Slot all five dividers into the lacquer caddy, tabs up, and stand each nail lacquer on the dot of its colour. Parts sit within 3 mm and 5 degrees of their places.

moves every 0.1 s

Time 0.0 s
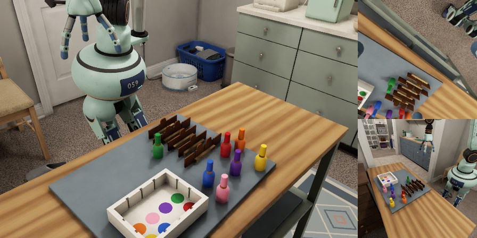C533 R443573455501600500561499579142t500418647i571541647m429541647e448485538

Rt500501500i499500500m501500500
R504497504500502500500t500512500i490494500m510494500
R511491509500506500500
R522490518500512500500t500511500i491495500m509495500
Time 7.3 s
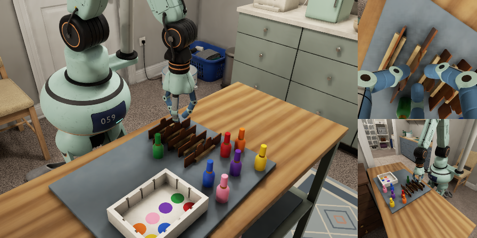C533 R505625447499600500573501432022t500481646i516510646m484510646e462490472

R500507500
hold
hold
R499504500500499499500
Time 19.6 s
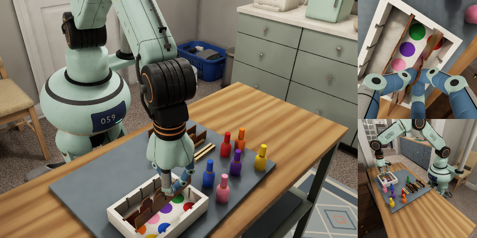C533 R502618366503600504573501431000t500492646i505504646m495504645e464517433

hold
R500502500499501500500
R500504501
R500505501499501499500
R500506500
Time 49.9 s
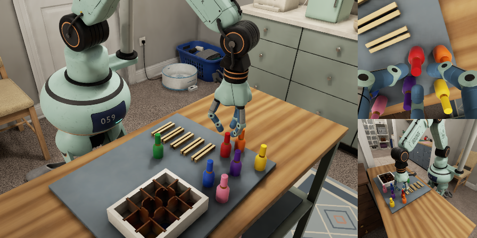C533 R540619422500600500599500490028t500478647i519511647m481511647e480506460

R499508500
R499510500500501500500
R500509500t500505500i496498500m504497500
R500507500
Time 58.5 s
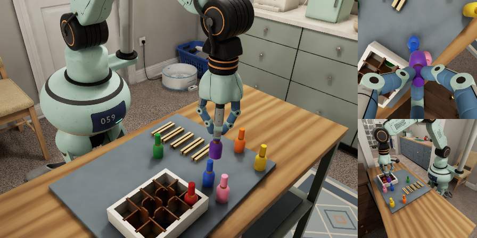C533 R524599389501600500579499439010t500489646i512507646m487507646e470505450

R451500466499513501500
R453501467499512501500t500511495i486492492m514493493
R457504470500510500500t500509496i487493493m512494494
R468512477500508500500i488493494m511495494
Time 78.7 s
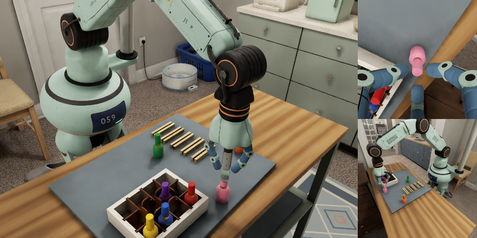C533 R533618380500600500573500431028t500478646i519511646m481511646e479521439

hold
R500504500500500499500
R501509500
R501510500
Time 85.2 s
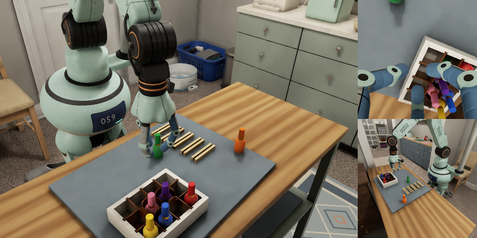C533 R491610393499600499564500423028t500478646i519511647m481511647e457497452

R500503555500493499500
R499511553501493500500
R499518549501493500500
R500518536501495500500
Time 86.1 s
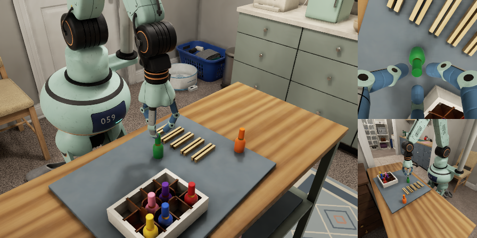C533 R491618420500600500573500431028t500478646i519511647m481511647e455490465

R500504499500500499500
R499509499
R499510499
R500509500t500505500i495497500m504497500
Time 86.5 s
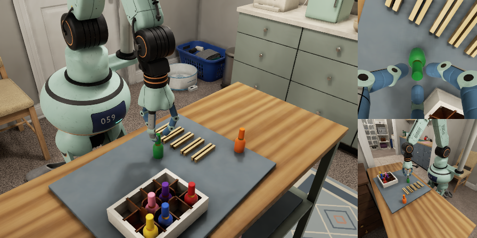C533 R491621419500600500573500431028t500478646i519511647m481511647e456492463

R500506500
R500504500t500505500i495497500
Rt500505500i495497500m504498500
Rt500505500i495497500m504498500
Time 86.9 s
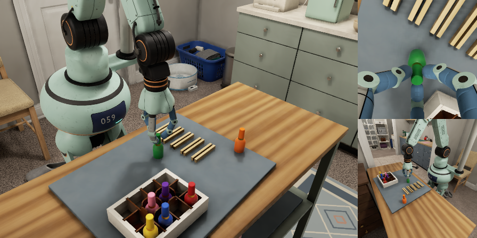C533 R491623419500600500573500431017t500484647i514508647m485509647e457492462

Rt500505500i495497500m504498500
Rt500499500i499500499m505497500
Rt500503498i494497497m504498498
Rt500509496i488493493m510494494
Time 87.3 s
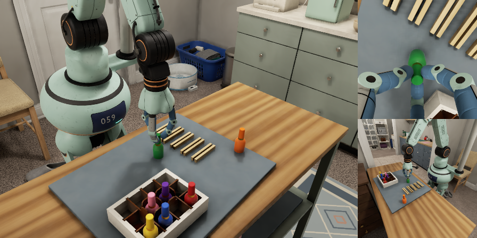C533 R491623419500600500573499431013t500485647i512507647m487507647e457492462

R500499500t500511495i486492492m511494493
R500490501
R500479500
R501466498i488492493
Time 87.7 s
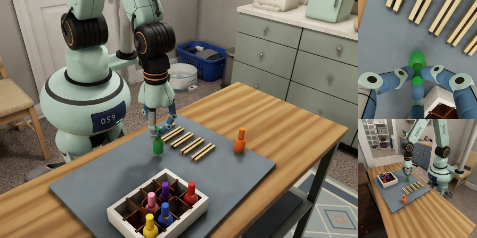C533 R491617419500600500573499431011t500487647i511507647m488507646e455490465

R502460492
R508469477t500510495i486491492m512493493
R514483462t500512494i485490491m514492492
R518495450t500513493i483489489m515491490
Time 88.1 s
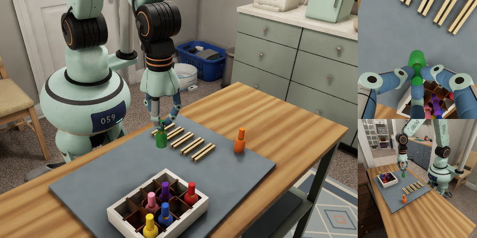C533 R495606407501600500573500431011t500487646i511506647m488507646e453490466

R521499443
R521501443
R519501447499500500500m515491491
R515504459
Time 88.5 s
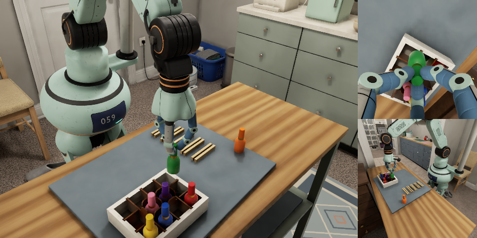C533 R503606383500600500573500431010t500487646i511506647m488507646e461501450

R510507472
R505504487
R501501497
R500500501499500500500
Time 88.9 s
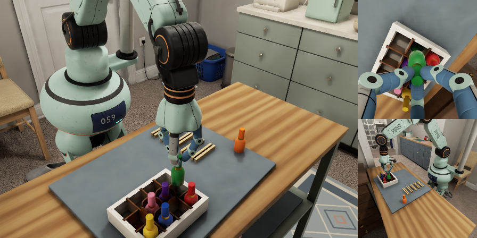C533 R505608378500600500573500431010t500487646i511506647m488507646e464506444

hold
R500501500
R500503499501500499500
R500507499502500499500
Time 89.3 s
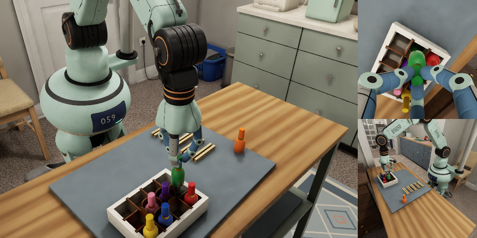C533 R505609378501600500573500431010t500487646i511506647m488507646e464506444

R500515500
R500521500501500500500
R500523500
R499522500
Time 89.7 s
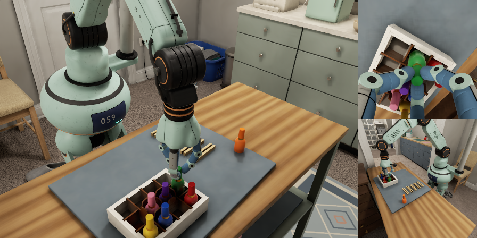C533 R505618378501600502573501431010t500487646i511506647m488507646e465509441

R500516500t500511495i486490491m512493493
R500511500t500507497i492493495m507495496
R500506500t500502499i497498499m503498499
Rt500499500i501501500m499500500
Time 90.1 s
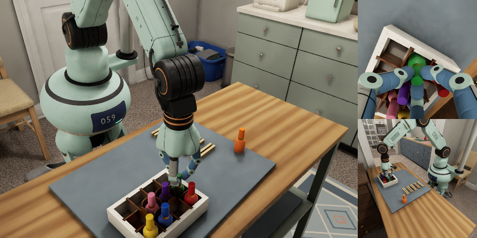C533 R505622378501600502573500431012t500486647i512507647m487507646e466511439

Rt500497500i503502500m498502500
Rt500497500m497502500
hold
hold
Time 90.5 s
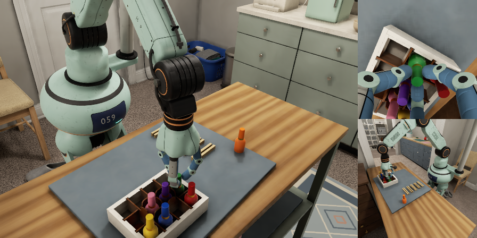C533 R505622378501600502573501431018t500483647i514508647m485509646e466511439

R500490501i502501500m500499500
R502480503t500495500i505503500m497502500
R511474512500497500500
R521475523500494500500m497502500
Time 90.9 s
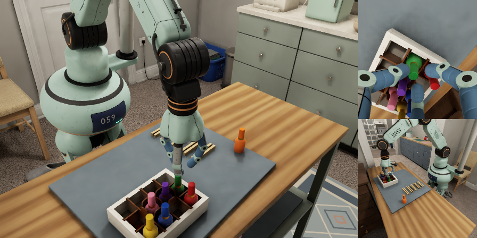C533 R509613382501600502575500433026t500479647i518510647m482510646e466508442

R532483534500492500500
R539494542500491500500
R541500545500490500500
R542500545499490500500
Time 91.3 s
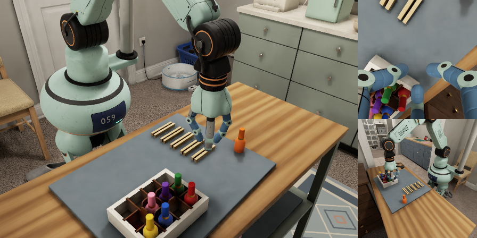C533 R526611400501600501583500445028t500478647i519511647m481511647e471504451

R542500546499490500500
R541502546500490500500
R541509545500489500500
R540516543500490500500
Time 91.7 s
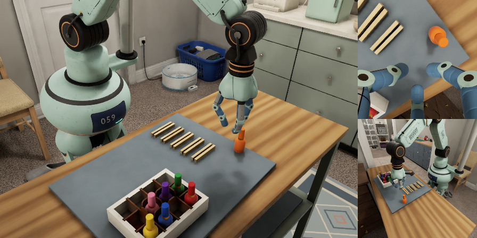C533 R542612417500600500590500457028t500478647i519511647m481511647e479506459

R530518532501493500500
R519516521501495499500
R509509509
hold
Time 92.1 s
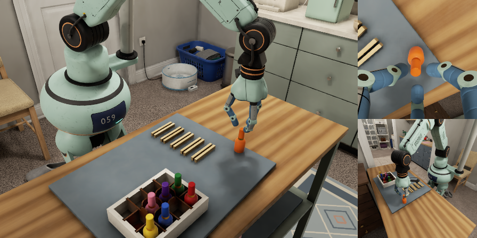C533 R552618427500600500593500464028t500478647i519511647m481511647e486510462

R499500500500500500500
hold
hold
R499504499
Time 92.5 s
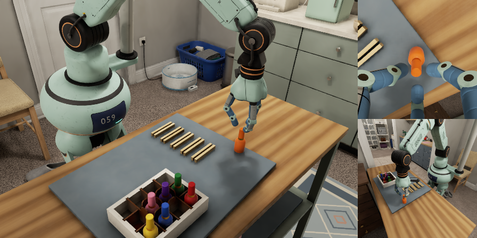C533 R551619427500600500593500464028t500478647i519511647m481511647e486510462

R499508500
R499510500
R499509500t500505500i495497500m504498500
R500507500
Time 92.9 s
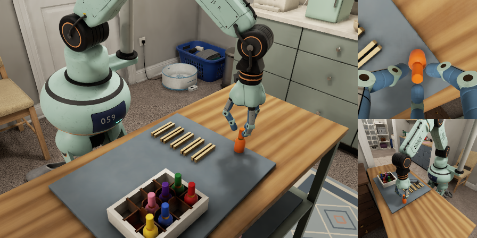C533 R551622427500600500593500464027t500479647i519511647m482511647e487511461

R500504500t500506500i495497500m504498500
Rt500506500i494497499m504497500
Rt500505500i494497499m504497500
Rt500505500i495497500m504497500
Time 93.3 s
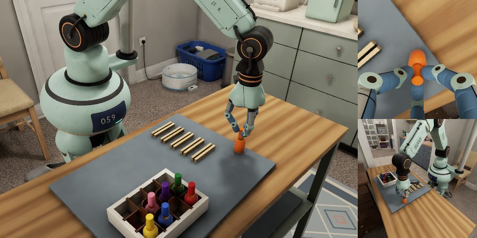C533 R551623427500600500593500464014t500486647i512507647m486508647e487511461

Rt500503499i497498499m503498499
R500501500t500507496i491495495m509495495
Rt500512493i485491490m515492490
Rt500513492i484490489m517491489
Rm516491490
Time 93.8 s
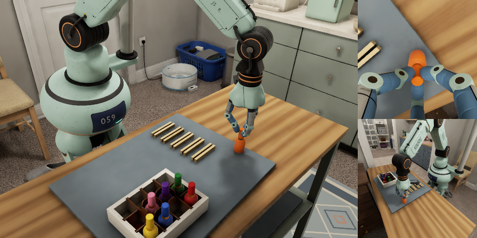C533 R551624427500600500593500464010t500488646i511506646m488507646e487511461

R500495500t500512494i485491490
R500486500i485492490
R497473497
R491459491500502500500
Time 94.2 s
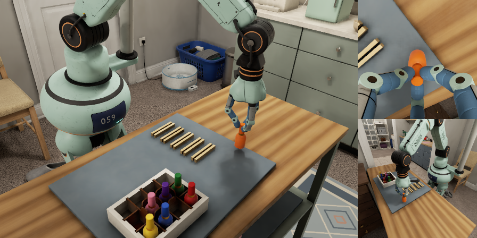C533 R550617427500600500593500464010t500487646i511506646m488507646e485509462

R482452480500505500500
R471452469500508500500
R464465461500510501500
R461479457500512501500
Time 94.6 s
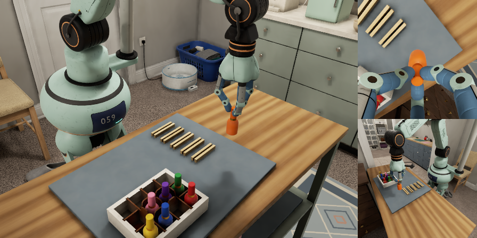C533 R539598414500600500589500454010t500487646i511506646m488507646e474501461

R461491457500512500500
R461498457500511500500
R460500456500511501500
R460500457499511501500
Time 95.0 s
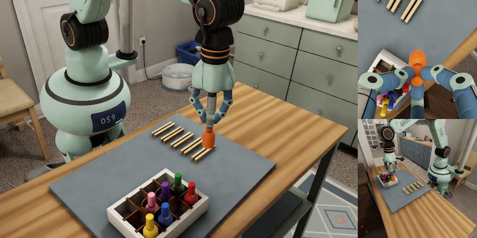C533 R521596396500600501579500439010t500487646i511506646m488507646e467500455

R460500456499512501500
R461500457499512500500
R461500456500511500500
R460500456500511500500
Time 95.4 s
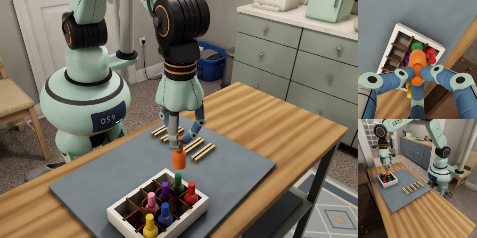C533 R503596377501600500568500426010t500487646i511506646m488507646e461503446

R461502457499511501500
R463505460499511501500
R469512467499509500500
R479523476499506500500
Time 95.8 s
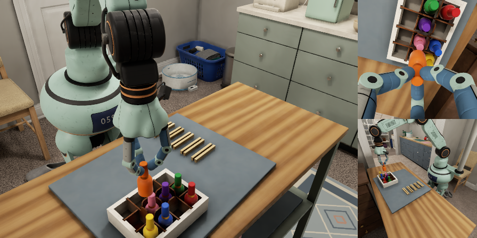C533 R487599359500600500555500416010t500487646i511506646m488507646e456509436

R489526487
R496521496500501500500
R499513500
hold
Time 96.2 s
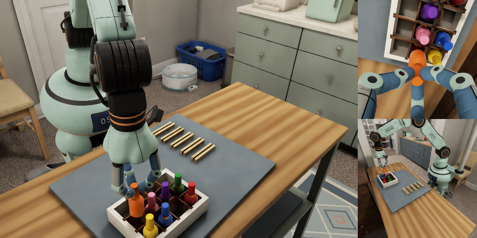C533 R484607356500600500552500415010t500487646i511506646m488507646e456513432

hold
hold
hold
R501503499500500501500i484493491m515490491
R501508499500500502500
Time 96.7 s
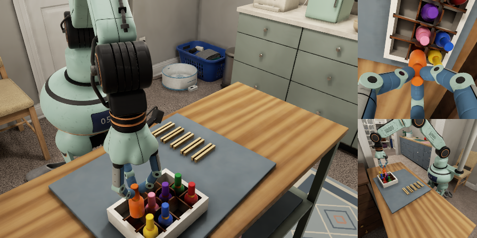C533 R484609356500600500552500415010t500487646i511506646m488507646e456513432

R501515499
R500521499499500501500
R500522500
R500520500500500500500
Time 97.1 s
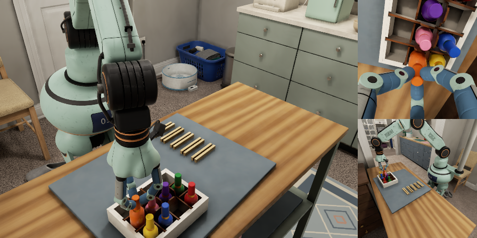C533 R484617356498600499552500415010t500488646i510506646m487507646e458516430

R500516500
R500510500t500509495i488494493m512492493
R500505501t500503499i496498498m504497498
R500502500t500499500i501501500m499501500
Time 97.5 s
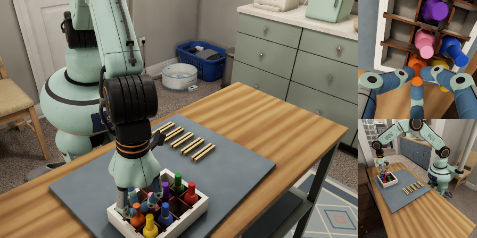C533 R484622356498600500552501415011t500487646i511506646m487507646e458518428

R500501500t500497500i503502500m497502500
Rt500497500
hold
Ri502501500
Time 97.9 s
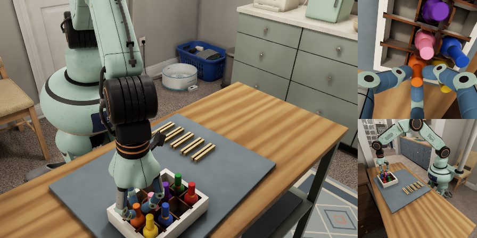C533 R484622356498600500552501415017t500484647i514508646m484509646e458518428

R500498500t500499500
R500492500t500499500
R500483500t500493500i506503500m496503500
R499471503t500484500i514508500m487508500
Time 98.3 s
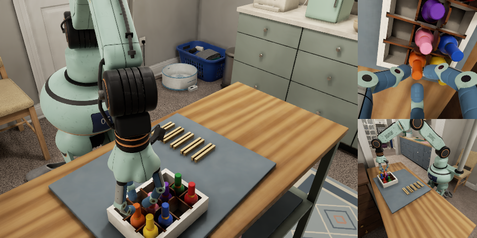C533 R484617356498600500553501415024t500480647i517510646m483510646e458517429

R497461508
R493456518
R489457527m496502500
R486460534
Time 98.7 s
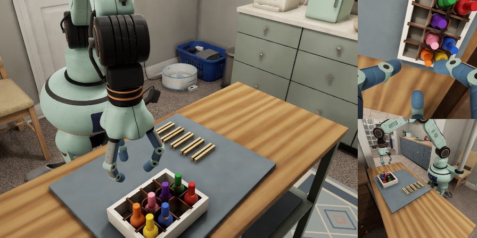C533 R481598365498600499553500415049t500467647i528516646m472516646e454505439

R486468536
R488478530
R492488521
R496495510
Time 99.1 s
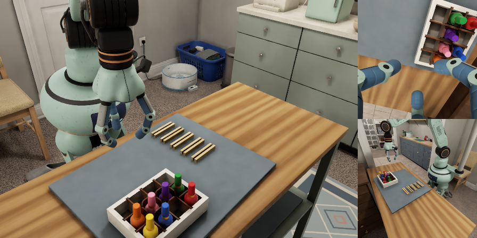C533 R476590376498600499553500415050t500467647i528517646m472516646e450495452

hold
hold
R500500500
hold
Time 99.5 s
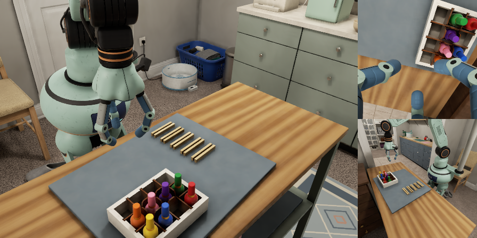C533 R476589377498600499553500415050t500467647i528517646m472516646e449494453

hold
hold
hold
hold
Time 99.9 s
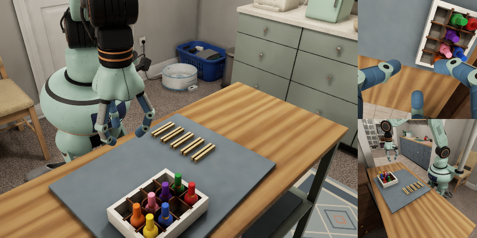C533 R476589377498600500553501415050t500467647i528517646m472516646e449494453

hold
hold
hold
hold
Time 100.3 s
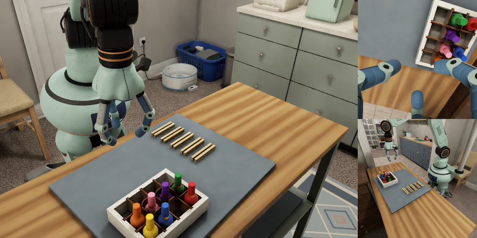C533 R476589377498600500553501415050t500467647i528517646m472516646e449494453

done
